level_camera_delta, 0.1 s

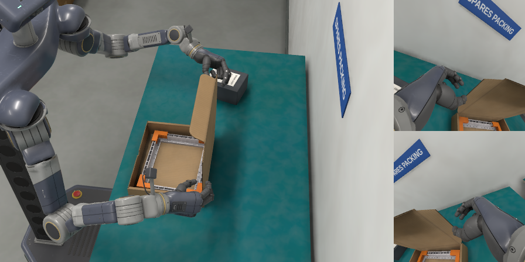R 6 1077 795, 35 42 84, 92 1 -39, 24, tips 15 27 124, 24 66 125, 6 66 125, -10 40 66, -21 40 59. L 69 1078 1235, 11 42 -90, -99 0 -13, 24, tips 15 -27 125, 24 -67 126, 6 -67 125, -10 -41 66, -22 -39 60. Base. Camera 1295, 0 73 68, 100 0 0

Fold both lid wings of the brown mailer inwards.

R502500507t499500500i499500500m500500500r500500500l499500499 L499501492500500500501t499500500i500499500m500499500r500500499l500500500 B500500500
